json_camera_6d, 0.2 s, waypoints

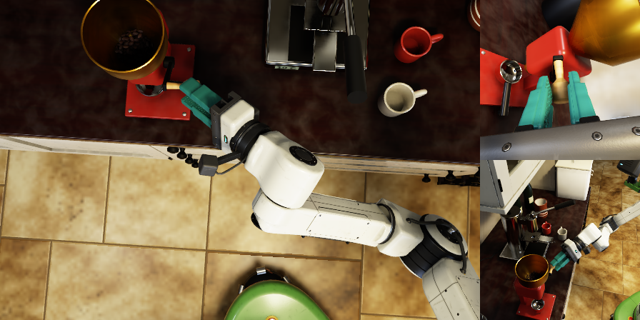R -81 -111 790, -72 -59 37, 1 -55 -84, 23. Camera 1891, 0 -8 -100
{"arm": {"position": [-0.081, -0.111, 0.790], "rotation": [-0.698, 0.594, -0.399, 0.012, -0.548, -0.837], "gripper": 0.023}}

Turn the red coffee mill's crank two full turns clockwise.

{"arm": {"position": [-0.079, -0.152, 0.772], "rotation": [-0.702, 0.598, -0.387, 0.022, -0.525, -0.851], "gripper": 0.000}}
